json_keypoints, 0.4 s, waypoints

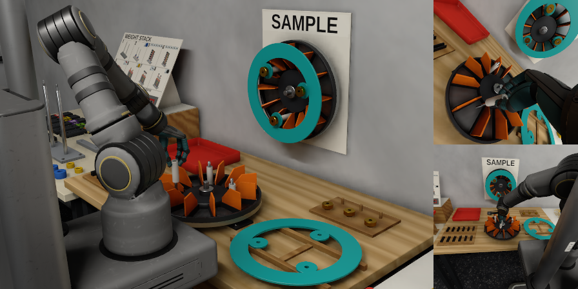R 340 283 954, 0 0 -100, 100 -8 0, 10, tips 13 27 105, 18 49 105, 3 50 106. Base. Camera -383 -813 1430, 59 74 -31, 78 -63 -4
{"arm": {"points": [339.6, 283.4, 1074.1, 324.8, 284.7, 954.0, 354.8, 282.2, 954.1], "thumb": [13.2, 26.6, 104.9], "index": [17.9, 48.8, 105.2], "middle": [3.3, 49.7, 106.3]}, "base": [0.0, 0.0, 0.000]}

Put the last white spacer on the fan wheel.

{"arm": {"points": [342.0, 285.4, 1025.6, 332.1, 286.4, 905.6, 352.0, 284.8, 905.6], "thumb": [13.2, 35.3, 102.7], "index": [17.6, 45.1, 103.9], "middle": [3.6, 44.8, 104.4]}, "base": [0.0, -0.1, 0.000]}
